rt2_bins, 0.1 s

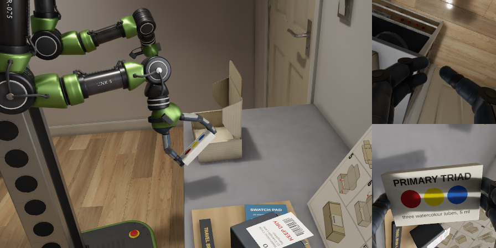R 379 -262 908, 59 -24 -77, 81 16 57, 106, tips 0 -62 146, 12 61 147, -12 61 147. L 370 252 932, 13 -17 -98, 2 99 -17, 14, tips 0 16 146, 12 -15 147, -12 -16 147. Base. Camera 193 -1073 1423, 18 86 -47, 97 -25 -9

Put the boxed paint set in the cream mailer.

0 129 138 128 126 134 141 71 128 128 128 128 128 128 128 128 128 128 128 128 128 128 128 227 128 128 128 128 128 128 128 128 128 128 128 128
